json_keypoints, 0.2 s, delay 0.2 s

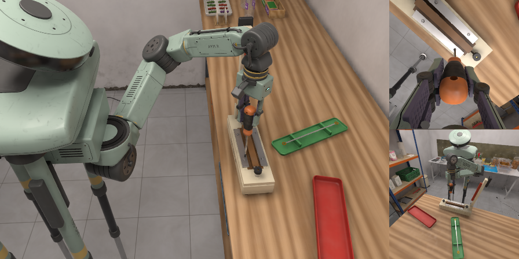R 625 85 244, 0 0 -100, 69 -72 0, 31. Base. Camera 443 -657 889, 2 73 -68, 100 -4 -1
{"arm": {"points": [624.7, 85.5, 363.7, 607.1, 103.8, 243.7, 642.4, 67.1, 243.7]}, "base": [0.0, 0.0, 0.000]}

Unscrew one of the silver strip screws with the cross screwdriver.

{"arm": {"points": [628.1, 83.2, 364.2, 631.3, 103.6, 244.2, 624.7, 62.5, 244.3]}, "base": [0.1, 0.2, 0.000]}
